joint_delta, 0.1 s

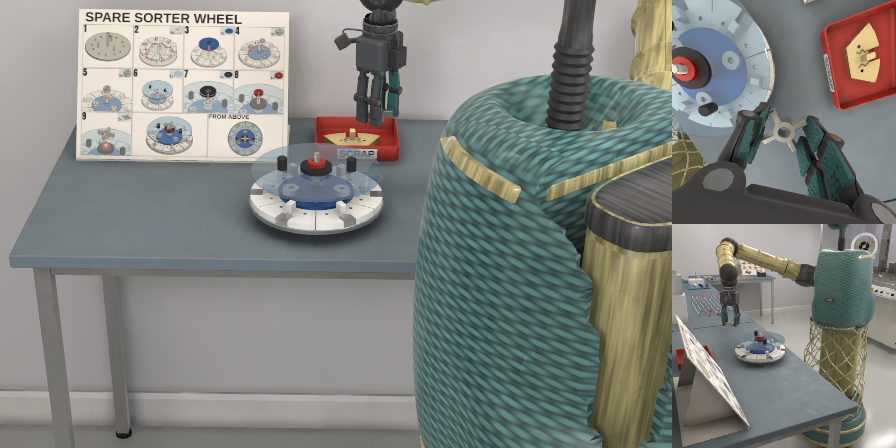R joints 123 50 54 101 -72 -77 -155, 753 -314 161, 0 -1 -100, 31 -95 1, 46. Torso joints 618. Base. Camera -723 932 958, 69 -54 -47, -61 -79 2

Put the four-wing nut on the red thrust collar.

R497467515514515505473490 B500500500
